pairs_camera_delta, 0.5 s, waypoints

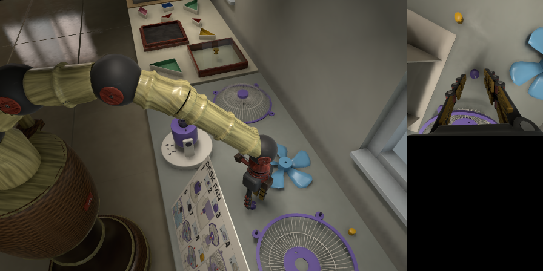R 176 223 957, 5 66 75, 71 -55 44, 48. Base. Camera 1684, -5 -66 -75

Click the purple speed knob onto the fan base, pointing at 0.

position x=+1 y=+11 z=+10 rotation rx=+1.9 ry=+22.5 rz=+25.6 grip=-36
